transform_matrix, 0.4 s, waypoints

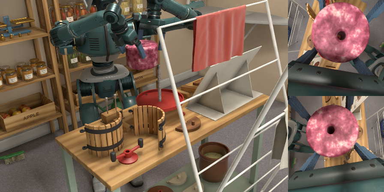R 490 57 354, -26 39 -88, 84 54 -1, 110. L 427 153 358, 11 -19 -98, -84 -55 1, 110. Base. Camera 1794 -238 768, -88 23 -42, 27 96 -5
right matrix: -0.477 0.839 -0.262 0.490 0.742 0.545 0.392 0.057 0.471 -0.008 -0.882 0.354; gripper: 0.110
left matrix: 0.538 -0.836 0.111 0.427 -0.813 -0.549 -0.192 0.153 0.222 0.013 -0.975 0.358; gripper: 0.110
base: 0.000 0.000 0.000

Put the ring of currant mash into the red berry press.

right matrix: -0.482 0.830 -0.283 0.463 0.718 0.558 0.415 0.142 0.502 -0.003 -0.865 0.359
left matrix: 0.531 -0.836 0.139 0.413 -0.808 -0.549 -0.214 0.220 0.256 0.001 -0.967 0.363
